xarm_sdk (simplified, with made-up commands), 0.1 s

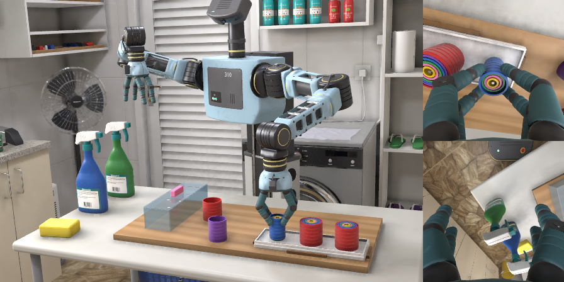R 373 -170 1168, 0 0 -100, 0 100 0, 112, tips 19 -66 131, 19 66 131, -19 66 131, -19 -66 131. L 405 556 918, -3 0 -100, 65 -76 -2, 18, tips 19 17 130, 19 -18 130, -19 -19 131, -19 19 131. Base. Camera 1339 1514 1414, -59 -78 -21, -79 61 -4
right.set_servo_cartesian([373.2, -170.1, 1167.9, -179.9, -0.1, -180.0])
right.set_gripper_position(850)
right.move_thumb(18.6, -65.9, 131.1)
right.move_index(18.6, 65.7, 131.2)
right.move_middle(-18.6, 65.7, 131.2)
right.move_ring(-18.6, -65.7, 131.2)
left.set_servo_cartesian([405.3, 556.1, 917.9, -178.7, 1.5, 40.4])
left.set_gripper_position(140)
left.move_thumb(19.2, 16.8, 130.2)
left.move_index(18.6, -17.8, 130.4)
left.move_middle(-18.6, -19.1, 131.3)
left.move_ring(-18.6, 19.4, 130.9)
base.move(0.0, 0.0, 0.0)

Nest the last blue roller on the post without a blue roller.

right.set_servo_cartesian([372.9, -170.3, 1167.9, -180.0, -0.1, -180.0])
left.set_servo_cartesian([405.6, 556.2, 913.9, -178.8, 1.3, 40.4])
left.set_gripper_position(30)
left.move_thumb(18.3, 8.3, 127.7)
left.move_index(19.6, -3.8, 125.4)
left.move_middle(-17.6, -1.1, 124.3)
left.move_ring(-17.6, 2.5, 124.9)
